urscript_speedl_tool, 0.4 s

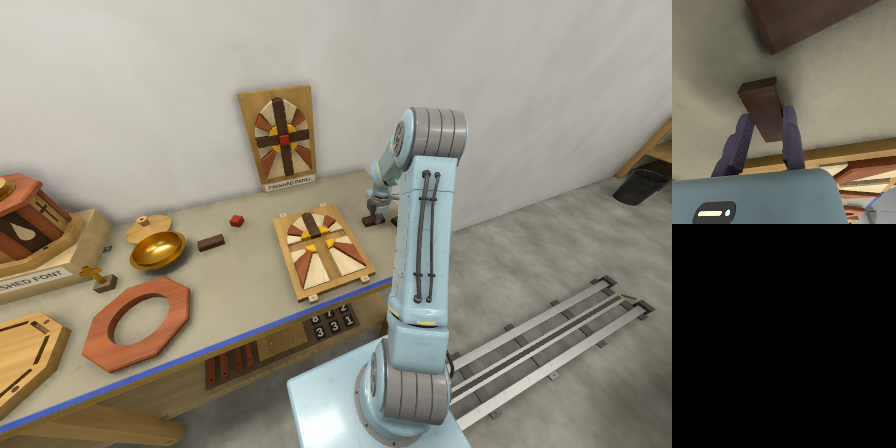R 151 589 615, 0 100 0, 32 0 -95, 35. Base. Head -22 45. Camera 1457, 0 71 71, 100 0 0

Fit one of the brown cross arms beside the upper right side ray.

speedl(in_tool([0.000, 0.000, 0.000, 0.00, 0.00, 0.00]), a=5)
rq_move(255)
set_base([0.000, 0.000, 0.000])
set_head([0.00, 0.00])
